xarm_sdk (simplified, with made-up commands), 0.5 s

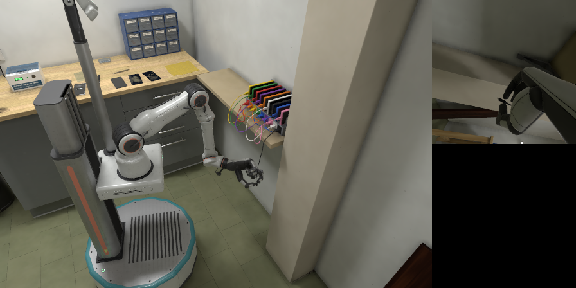R 665 -45 621, 37 -88 -29, 92 32 21, 4, tips 24 48 154, 25 86 157, 9 62 102, -14 57 91, -30 55 82. Base. Camera 271 -1059 1728, 13 78 -61, 98 -18 -1
arm.set_servo_cartesian([664.7, -45.3, 620.6, 144.4, 69.0, 75.2])
arm.set_gripper_position(26)
arm.move_thumb(24.0, 48.5, 154.2)
arm.move_index(25.2, 85.9, 156.8)
arm.move_middle(9.3, 61.8, 102.1)
arm.move_ring(-14.1, 56.9, 90.7)
arm.move_little(-30.1, 54.8, 82.3)
base.move(0.0, 0.0, 0.0)

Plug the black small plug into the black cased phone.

arm.set_servo_cartesian([663.8, -42.2, 620.1, 147.1, 67.6, 77.8])
arm.move_thumb(24.1, 48.5, 154.3)
arm.move_index(25.2, 85.7, 156.7)
arm.move_middle(9.1, 61.7, 105.5)
arm.move_ring(-14.0, 56.9, 93.1)
arm.move_little(-29.6, 55.4, 84.3)
base.move(0.0, 0.1, 0.0)
